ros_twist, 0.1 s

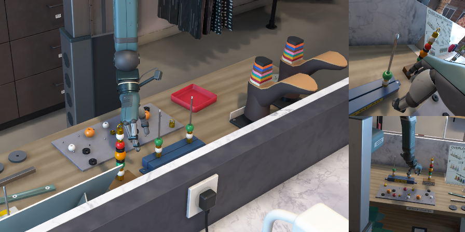R 616 -178 78, 25 24 -94, 70 -72 0, 48, tips 15 4 123, 15 90 126, 6 43 74. Base. Camera 1838 -828 1048, -72 44 -54, 50 86 4

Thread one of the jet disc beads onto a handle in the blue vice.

twist: {linear: {x: -0.165, y: -0.155, z: -0.051}, angular: {x: 0.01, y: -0.06, z: -0.46}}
gripper: {position: 0.034}
thumb: {thumb_x: 0.005, thumb_y: 0.037, thumb_z: -0.054}
index: {index_x: 0.006, index_y: -0.055, index_z: -0.083}
middle: {middle_x: 0.000, middle_y: 0.000, middle_z: 0.000}
cmd_vel: {linear: {x: 0.000, y: 0.000}, angular: {z: 0.00}}
